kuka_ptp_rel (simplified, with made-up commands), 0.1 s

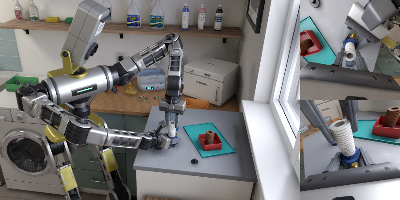R joints 82 -14 -116 67 4 18 -100, 342 310 22, -20 90 -39, 98 22 0, 58. L joints -25 118 21 125 108 -71 164, 343 310 99, 0 0 -100, -85 -52 0, 33. Torso joints 349. Base. Camera 1247 -473 851, -72 52 -46, 59 81 0

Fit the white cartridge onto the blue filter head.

R: PTP_REL {A1 -0.03, A2 -0.08, A3 -0.04, A4 -0.22, A5 0.02, A6 0.16, A7 0.03}
R: GRIP(45.1)
L: PTP_REL {A1 -0.65, A2 0.09, A3 -0.11, A4 -0.28, A5 -0.31, A6 0.51, A7 -0.14}
L: GRIP(22.6)
